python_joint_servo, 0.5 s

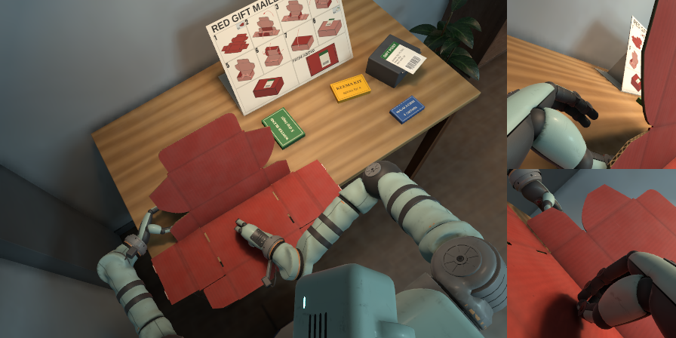R joints 64 27 -95 107 4 -96 134, 463 38 793, 57 18 -80, 77 24 60, 0, tips 14 37 102, 18 48 105, 4 47 105. L joints 43 20 9 47 120 -89 14, 594 173 823, -25 -93 -26, -97 26 0, 46, tips 12 -10 104, 18 -68 105, 3 -68 105. Torso joints 217. Base. Camera 136 57 1811, 42 -13 -90, -52 -85 -12
right.servo_j([1.115, 0.468, -1.651, 1.868, 0.076, -1.683, 2.330])
right.gripper.move(0.000)
right.move_thumb(0.014, 0.037, 0.102)
right.move_index(0.018, 0.048, 0.105)
right.move_middle(0.004, 0.047, 0.105)
left.servo_j([0.756, 0.354, 0.159, 0.823, 2.090, -1.547, 0.239])
left.gripper.move(0.046)
left.move_thumb(0.012, -0.010, 0.104)
left.move_index(0.018, -0.068, 0.105)
left.move_middle(0.003, -0.068, 0.105)
torso.move(0.217)
base.move(0.000, 0.000, 0.000)

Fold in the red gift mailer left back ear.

right.servo_j([1.110, 0.460, -1.663, 1.847, 0.074, -1.669, 2.333])
right.gripper.move(0.039)
right.move_thumb(0.013, -0.005, 0.105)
right.move_index(0.017, 0.047, 0.106)
right.move_middle(0.004, 0.048, 0.105)
left.servo_j([0.741, 0.362, 0.146, 0.855, 2.079, -1.541, 0.284])
left.move_thumb(0.013, -0.010, 0.104)
left.move_index(0.018, -0.069, 0.105)
left.move_middle(0.004, -0.068, 0.105)
